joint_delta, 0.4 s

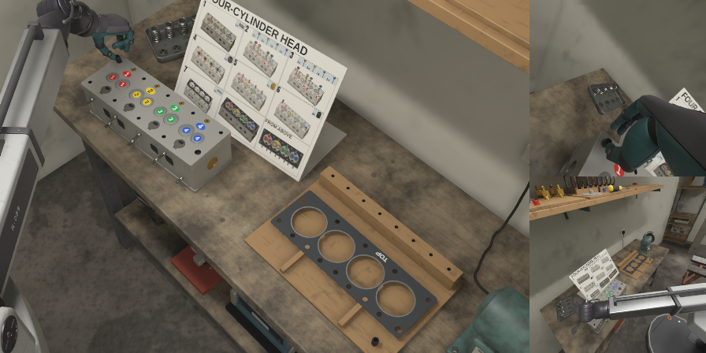R joints -58 89 249 -30 -63 44, 545 657 144, 6 -8 -99, 94 34 3, 22, tips 15 29 122, 24 66 123, 7 67 123, -9 31 78, -18 32 70. Torso joints 708. Base. Camera 266 -555 1274, 29 51 -81, 87 -50 0

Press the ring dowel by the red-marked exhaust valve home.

R502494503470528519501t500500500i500500500m500500500r500500499l500500501
